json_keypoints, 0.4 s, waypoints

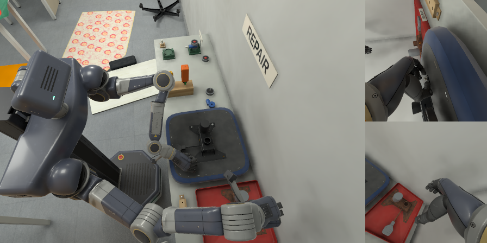R 677 -319 360, 0 1 -100, 98 21 0, 88, tips 15 -5 124, 20 98 126, 4 98 125, -13 99 122, -28 99 105. L 512 -62 65, 72 34 -60, -44 90 -3, 11, tips 17 -29 106, 18 -65 107, 7 -43 74, -10 -41 66, -21 -39 60. Base. Camera 460 -374 1039, 0 49 -87, 100 -3 -2
{"right": {"points": [677.4, -319.7, 480.4, 624.0, -330.2, 360.5, 729.8, -307.6, 360.3], "thumb": [15.4, -5.1, 124.2], "index": [20.5, 97.8, 125.5], "middle": [3.7, 98.5, 125.1], "ring": [-12.8, 98.9, 121.7], "little": [-27.8, 98.9, 105.2]}, "left": {"points": [425.2, -102.8, 136.4, 505.4, -48.0, 64.2, 518.9, -75.4, 65.0], "thumb": [16.6, -28.5, 106.2], "index": [17.8, -64.7, 107.4], "middle": [6.7, -43.4, 73.7], "ring": [-9.8, -40.6, 66.3], "little": [-21.1, -39.2, 59.8]}, "base": [0.0, 0.0, 0.000]}

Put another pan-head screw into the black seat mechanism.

{"right": {"points": [677.8, -319.5, 480.2, 624.4, -330.2, 360.4, 730.3, -307.5, 360.1], "thumb": [15.3, -5.1, 124.2], "middle": [3.7, 98.4, 126.0], "ring": [-12.7, 99.1, 121.7], "little": [-27.9, 98.7, 106.2]}, "left": {"points": [425.4, -102.5, 135.6, 507.3, -51.4, 63.5, 517.4, -71.6, 64.1], "thumb": [17.7, -33.0, 106.3], "index": [18.9, -57.1, 107.5], "middle": [6.7, -43.5, 73.4], "ring": [-9.8, -40.6, 66.4], "little": [-21.7, -39.3, 59.4]}}
